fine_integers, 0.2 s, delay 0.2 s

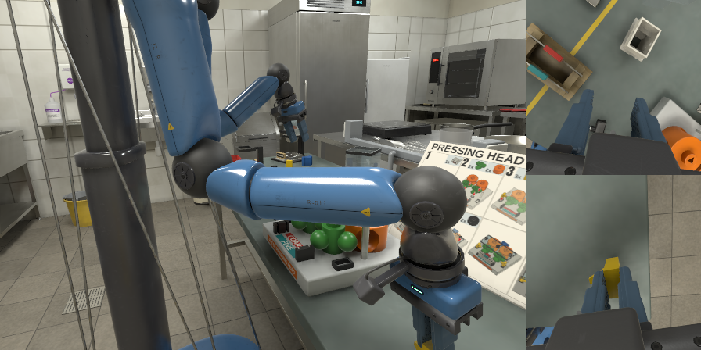R 452 -395 861, 20 6 -98, 36 -93 2, 15. L 375 334 1033, 32 13 -94, 70 -70 14, 44. Base. Camera 214 -726 1208, 3 96 -28, 100 -4 -3
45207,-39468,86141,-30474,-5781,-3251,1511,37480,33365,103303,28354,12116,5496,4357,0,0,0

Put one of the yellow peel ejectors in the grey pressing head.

43598,-32115,91384,-31362,-5489,-4352,841,37416,33390,103302,28347,12114,5497,4357,1,-1,-2
